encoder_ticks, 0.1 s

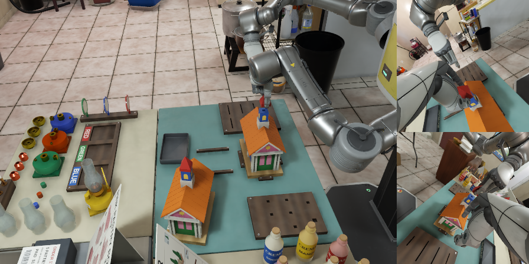R joints 74 70 -63 115 116 -60 -36, 570 -175 265, 0 0 -100, -2 100 0, 32, tips 13 17 134, 16 84 135, 7 47 80, -11 43 71. L joints 71 41 -48 106 100 -75 -12, 577 -2 285, -13 1 -99, 0 100 1, 16, tips 15 -28 134, 16 -73 135, 7 -48 67, -11 -46 60. Torso joints 709. Base. Camera 843 1014 1008, -2 -77 -64, -100 6 -5
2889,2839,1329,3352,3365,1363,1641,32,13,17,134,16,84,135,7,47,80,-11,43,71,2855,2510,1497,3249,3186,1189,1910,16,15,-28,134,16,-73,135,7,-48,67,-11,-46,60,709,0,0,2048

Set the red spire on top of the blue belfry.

2889,2840,1329,3352,3365,1363,1641,32,13,17,134,16,84,135,7,47,80,-11,43,70,2847,2502,1490,3245,3172,1199,1905,1,16,-41,130,17,-62,132,7,-48,68,-11,-46,60,709,0,0,2048
